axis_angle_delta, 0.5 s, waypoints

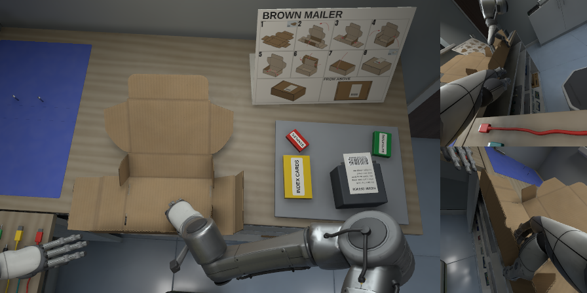R 484 -14 884, -10 -9 -99, 73 67 -14, 62, tips 12 12 134, 25 91 135, 6 89 135, -11 86 131. L 363 344 857, 5 -11 -99, -42 90 -12, 40, tips 30 -105 101, 29 -155 104, 4 -166 110, -19 -157 105. Base. Camera 378 -117 1882, 33 2 -94, 6 -100 0

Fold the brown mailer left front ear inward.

right position: -0.2 -0.4 -1.1; rotation: -0.80 0.60 0.02 2.2; gripper: 6.1; thumb: 0.0 0.1 0.0; index: 0.0 -0.1 0.1; middle: 0.0 0.0 0.0; ring: 0.0 0.0 0.0
left position: 2.1 -4.9 -0.5; rotation: 0.03 0.12 -0.99 1.3; gripper: 3.9; thumb: 0.0 0.0 0.0; index: 0.0 0.1 0.0; ring: 0.0 0.0 0.0
base: 0.0 0.0 0.0
